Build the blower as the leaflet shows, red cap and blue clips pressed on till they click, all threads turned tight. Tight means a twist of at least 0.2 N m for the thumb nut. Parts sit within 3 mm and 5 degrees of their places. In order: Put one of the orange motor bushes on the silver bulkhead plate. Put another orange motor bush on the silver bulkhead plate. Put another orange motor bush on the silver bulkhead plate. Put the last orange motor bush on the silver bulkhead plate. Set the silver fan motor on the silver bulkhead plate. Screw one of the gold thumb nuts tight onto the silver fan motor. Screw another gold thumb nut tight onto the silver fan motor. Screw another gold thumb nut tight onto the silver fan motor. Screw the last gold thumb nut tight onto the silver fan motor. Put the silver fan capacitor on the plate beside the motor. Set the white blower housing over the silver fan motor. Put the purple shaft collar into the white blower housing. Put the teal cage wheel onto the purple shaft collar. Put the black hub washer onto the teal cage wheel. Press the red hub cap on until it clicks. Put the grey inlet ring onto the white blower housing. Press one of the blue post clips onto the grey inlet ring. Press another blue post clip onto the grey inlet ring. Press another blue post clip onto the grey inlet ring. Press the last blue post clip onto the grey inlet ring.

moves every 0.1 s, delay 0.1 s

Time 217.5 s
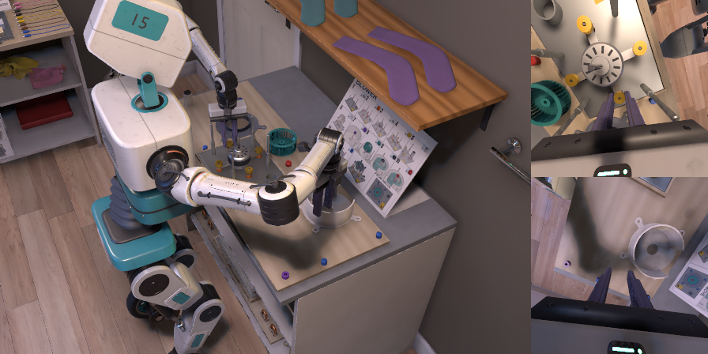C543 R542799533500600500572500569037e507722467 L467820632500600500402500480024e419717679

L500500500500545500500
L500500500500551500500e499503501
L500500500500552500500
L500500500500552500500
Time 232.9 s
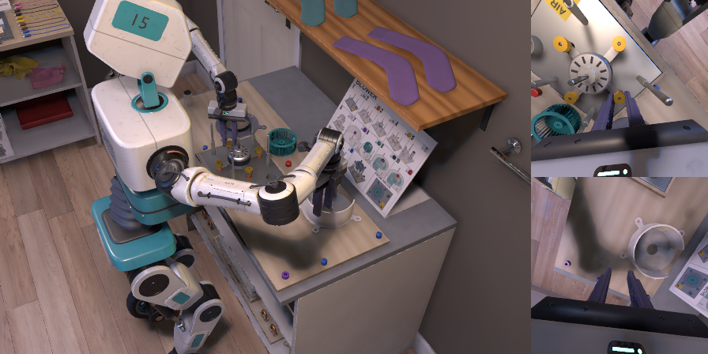C543 R542799533500600500572500569037e507722467 L467820632500600500406500534024e419719680

L500500500500551500500
L500500500500550500500e500501500
L500500500500550500500
L500500500500551500500
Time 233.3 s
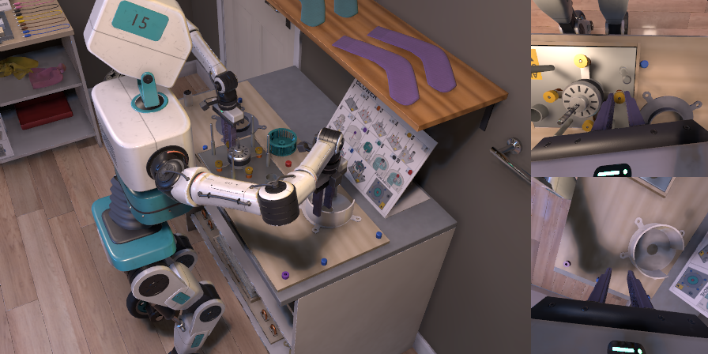C543 R542799533500600500572500569037e507722467 L467820632500600500455500590024e419721680

L500500500500551500500
L500500500501550500500e500501501
L500500500501550500500
L500500500500551500500
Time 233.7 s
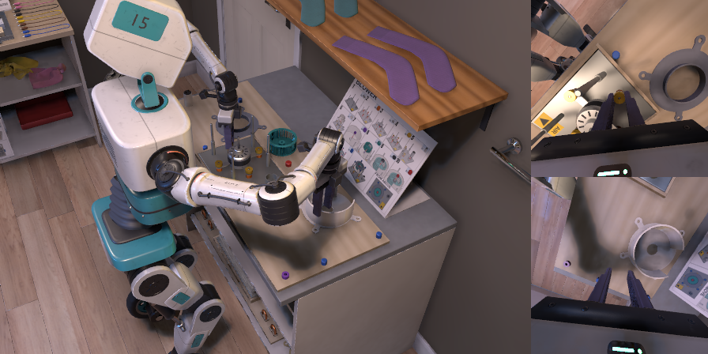C543 R542799533500600500572500569037e507722467 L467820632500600500521500598024e419722681

L500500500500551500500e499501501
L500500501500551500500
L500500501500550500500
L500500501500550500500
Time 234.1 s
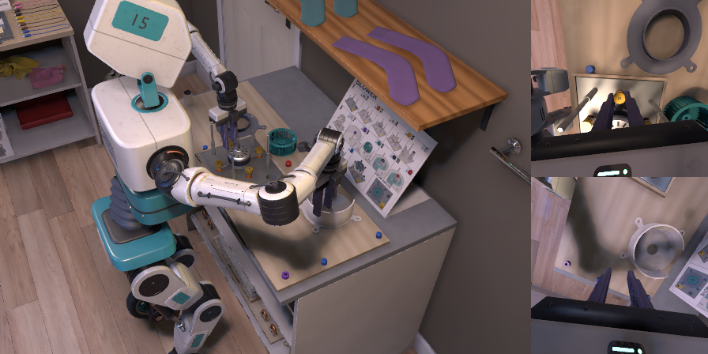C543 R542799533500600500572500569037e507722467 L467820632500600500588500548024e418724681

L500500501500551500500e500500500
L500500501500551500500
L500500501500550500500
L500500501500550500500
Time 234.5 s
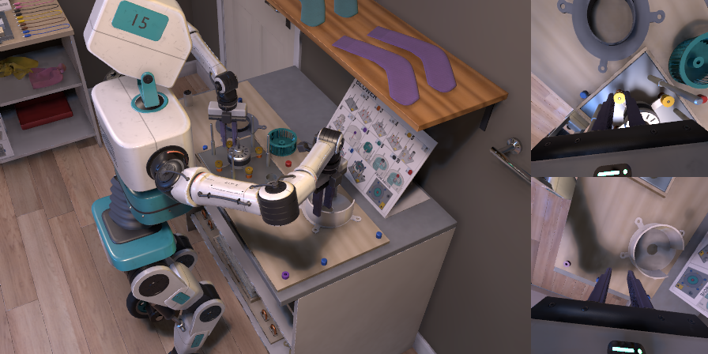C543 R542799533500600500572500569037e507722467 L467820632500600500596500473024e418725682

L500500501500550500500e500500500
L500500501500545500500
L500500501500537500500
L500500500500528500500
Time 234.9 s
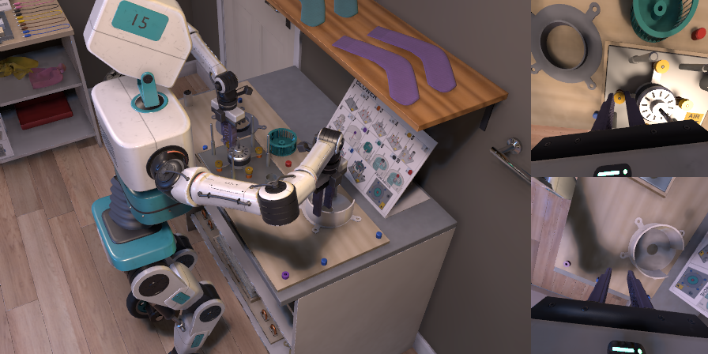C543 R542799533500600500572500569037e507722467 L467820632500600499558500418024e418725682

L500500500501521500500
L500500500501514500500
hold
hold
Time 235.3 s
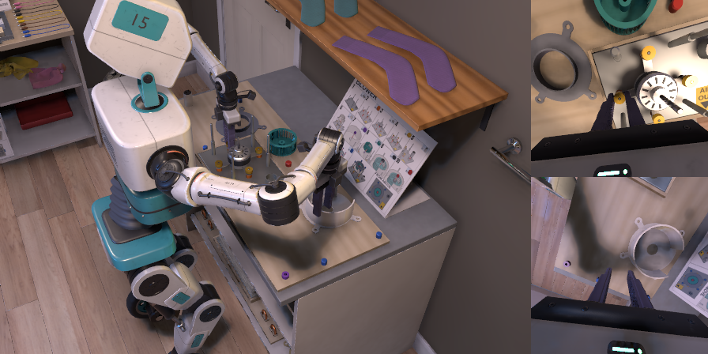C543 R542799533500600500572500569037e507722467 L467820632500600500535500406025e418726682

L499500500500501500512
hold
hold
hold
L500499500
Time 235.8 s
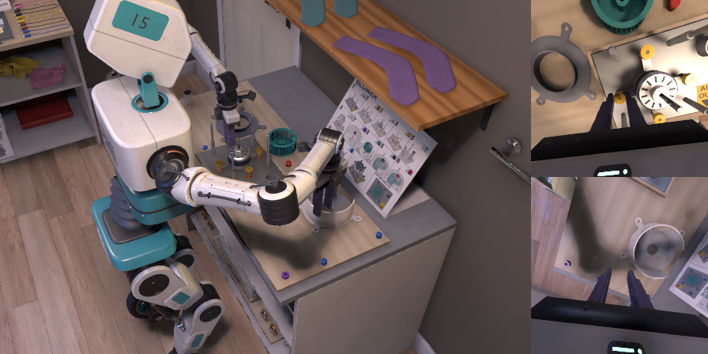C543 R542799533500600500572500569037e507722467 L467820632500600500535500406037e418726682

L501494500
L501486500
L500480500
L500478500e493488500
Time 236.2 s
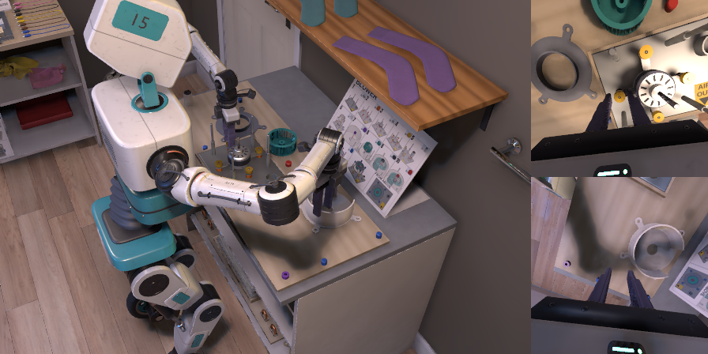C543 R542799533500600500572500569037e507722467 L467816632500600500534500406037e416723682

L500485500e496491499
Le499495499
hold
hold
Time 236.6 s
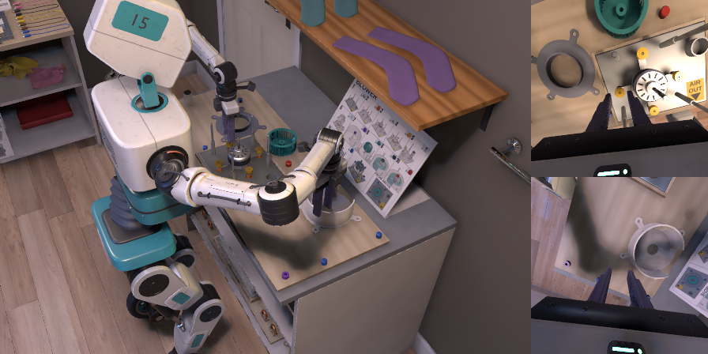C543 R542799533500600500572500569037e507722467 L467811632500600500534500406037e416721682

L499491501500500500518
L497481504500499500500
L491479515500494500500
L483483528500489500500
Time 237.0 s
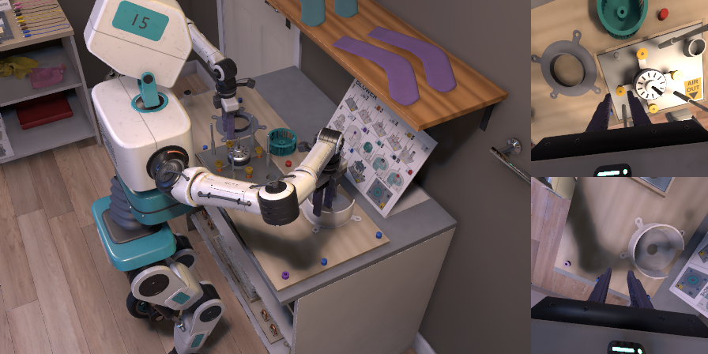C543 R542799533500600500572500569037e507722467 L466806634500600500536500407038e410719683

L477491537500486500500
L474498542500484500500
L473500543500483501500e450514509
L473500544500483501500e453514504
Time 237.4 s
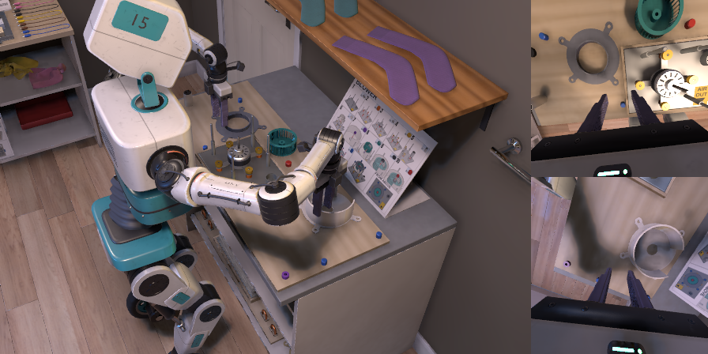C543 R542799533500600500572500569037e507722467 L458802648501600500553499415055e394723688

L473500544500483501500e455516501
L473500544501483500500
L473501544501484500500
L473501544501484501500
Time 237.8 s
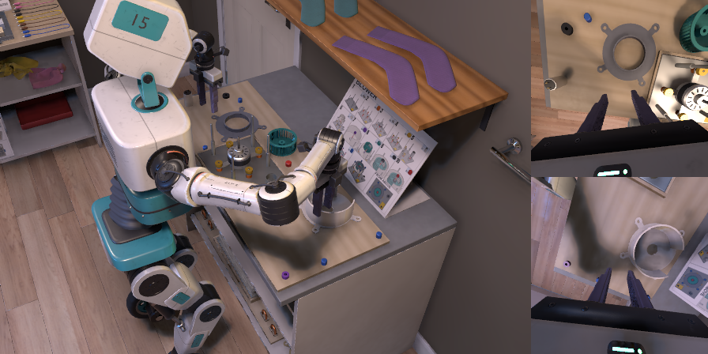C543 R542799533500600500572500569037e507722467 L446802667501600499573499432055e373730688

L474500544501483501500
L474499545501483501500
L473500545501483501500
L474501544501484501500
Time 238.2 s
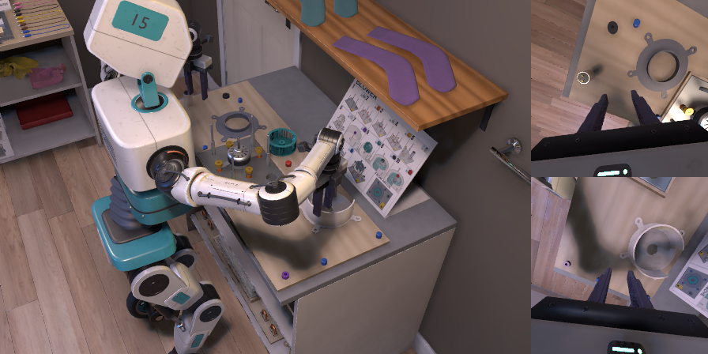C543 R542799533500600500572500569037e507722467 L432802688500600499589499455055e356742684

L477502539501485500500
L481503532501488500500
L488507521501492501500
L494510511501496501500
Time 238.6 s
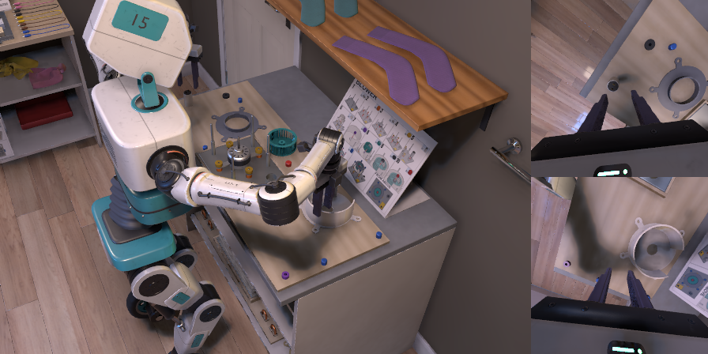C543 R542799533500600500572500569037e507722467 L423804704501600499596499473055e351746682

L498507505
hold
L500501500
hold
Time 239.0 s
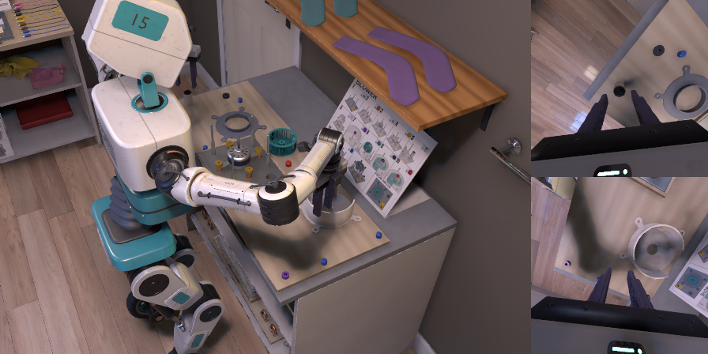C543 R542799533500600500572500569037e507722467 L422806706500600500597500476055e351746682

hold
hold
L500509501
L501518502
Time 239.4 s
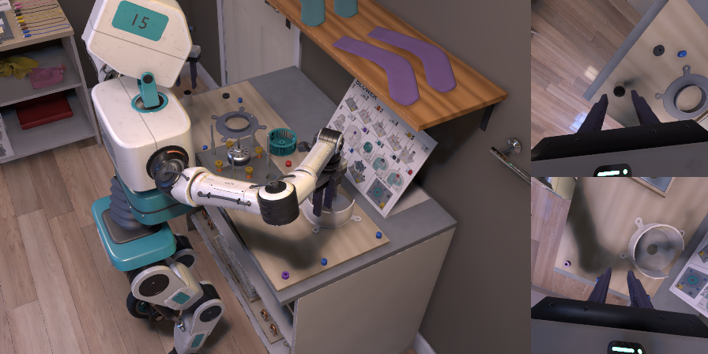C543 R542799533500600500572500569037e507722467 L422808706500600500597500475055e351746681

L501524502
L500525500
L500520500
L501513500
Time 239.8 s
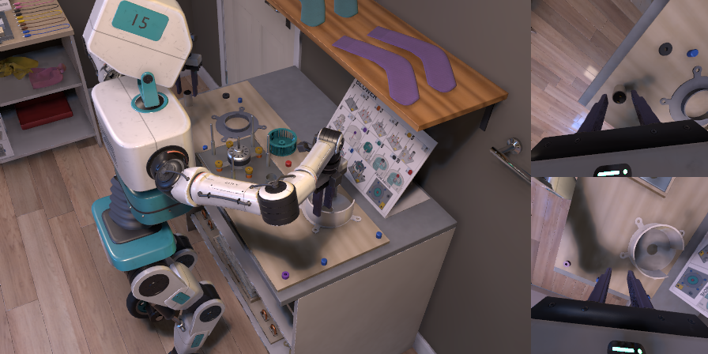C543 R542799533500600500572500569037e507722467 L422818706500600500597500475055e351746682

L501507500
L500503500
hold
hold
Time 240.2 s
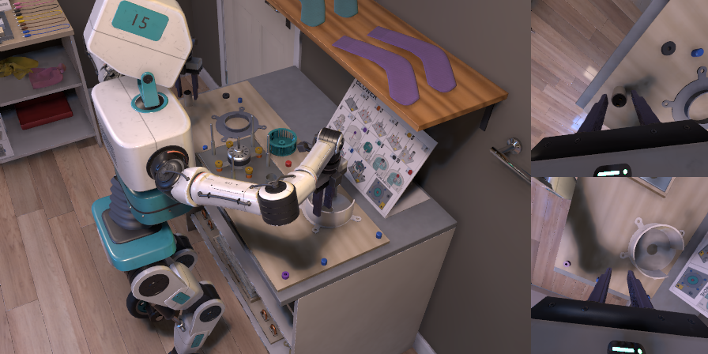C543 R542799533500600500572500569037e507722467 L422820706500600500597500475055e351746682

hold
L500500500500499500460
L500500500500499500460
L500500500500500500460
L500500500500500500460
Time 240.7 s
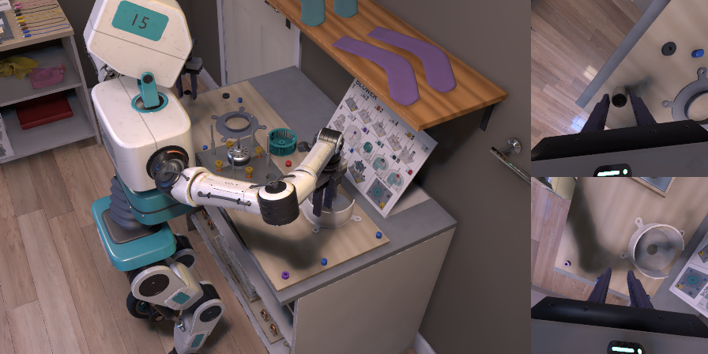C543 R542799533500600500572500569037e507722467 L422820706500600500597500476034e351746682

L500500500500500500490
L500500500500500500490
L501495499500500500490
L502487498
L507480491500497500500
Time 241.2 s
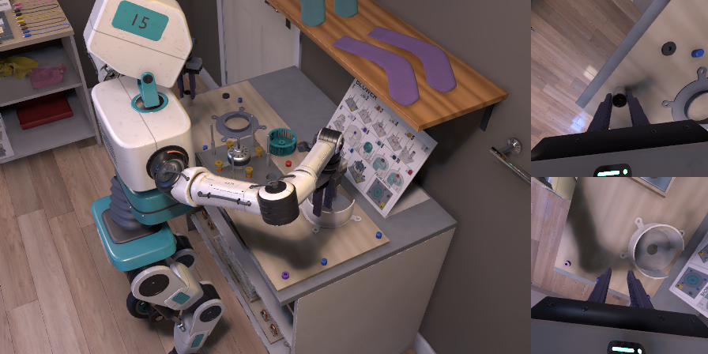C543 R542799533500600500572500569037e507722467 L422819706500600500597500476033e351746682

L514478479500493500500
L522479469500490500500
L527481463499489500500
L528483460499488500500
